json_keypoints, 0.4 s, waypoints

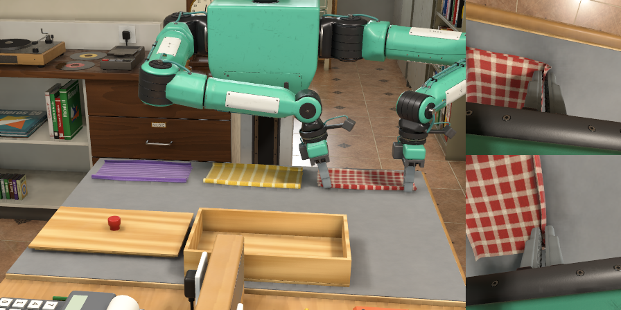R 471 196 30, 0 27 -96, 100 3 1, 6. L 468 400 28, 1 0 -100, 100 3 1, 6. Base. Camera 2014 152 711, -92 -12 -37, -12 99 0
{"right": {"points": [470.7, 163.5, 145.2, 457.8, 196.0, 29.7, 483.8, 196.8, 29.9]}, "left": {"points": [467.1, 399.6, 147.5, 480.5, 400.1, 27.6, 454.9, 399.4, 27.5]}, "base": [0.0, 0.0, 0.000]}

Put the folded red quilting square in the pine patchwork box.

{"right": {"points": [465.9, 163.3, 141.3, 451.4, 195.2, 25.8, 478.2, 196.1, 25.8]}, "left": {"points": [461.6, 399.8, 143.5, 474.9, 399.5, 23.5, 448.6, 398.6, 23.5]}, "base": [0.0, 0.2, 0.001]}
